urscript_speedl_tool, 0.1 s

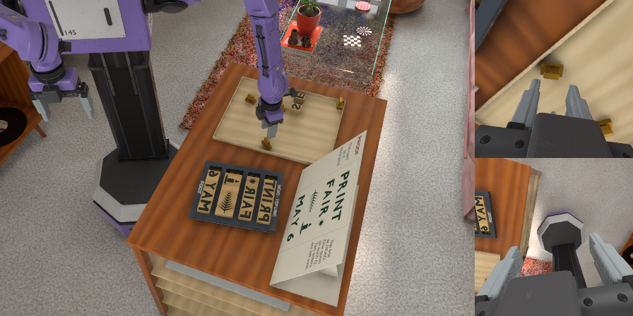R -401 744 707, 0 100 0, -100 0 -8, 94. L 118 1072 946, 0 100 0, -36 0 93, 38. Base. Camera 1156, 1 79 61, 100 -1 0

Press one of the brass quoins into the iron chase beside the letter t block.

speedl(in_tool([0.000, 0.000, 0.000, 0.00, 0.00, 0.00]), a=5) # right
rq_move(0) # right
speedl(in_tool([-0.002, -0.015, 0.120, 0.00, -0.01, -0.18]), a=5) # left
rq_move(152) # left
set_base([0.000, 0.000, 0.00])
